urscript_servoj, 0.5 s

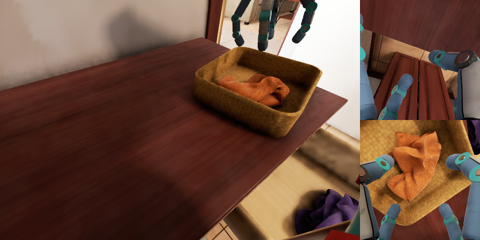R joints 59 87 -64 122 100 -88 -67, 318 -370 885, -26 0 -97, -42 90 11, 81, tips 0 -47 123, 47 0 123, 0 47 123, -47 0 123. L joints 54 78 -47 127 89 -92 128, 364 317 913, 1 0 -100, -39 -92 0, 32, tips 0 23 123, 81 0 119, 0 -23 123, -81 0 119. Torso joints 400. Base. Head -35 45. Camera 143 -47 994, 58 -40 -71, -57 -82 0
servoj([1.0326, 1.5105, -1.1106, 2.1369, 1.7493, -1.5442, -1.1677]) # right
rq_move(91) # right
set_thumb([0.000, -0.047, 0.123]) # right
set_index([0.047, 0.000, 0.123]) # right
set_middle([0.000, 0.047, 0.123]) # right
set_ring([-0.047, 0.000, 0.123]) # right
servoj([0.9392, 1.3544, -0.8159, 2.2243, 1.5517, -1.6101, 2.2269]) # left
rq_move(190) # left
set_thumb([0.000, 0.023, 0.123]) # left
set_index([0.081, 0.000, 0.119]) # left
set_middle([0.000, -0.023, 0.123]) # left
set_ring([-0.081, 0.000, 0.119]) # left
set_torso([0.400])
set_base([0.000, 0.000, 0.0000])
set_head([-0.6103, 0.7867])

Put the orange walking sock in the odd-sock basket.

servoj([1.2212, 1.3046, -1.0661, 1.8306, 1.8140, -1.7611, -1.2075]) # right
set_thumb([0.000, -0.048, 0.123]) # right
servoj([0.9395, 1.3543, -0.8157, 2.2252, 1.5520, -1.6105, 2.2279]) # left
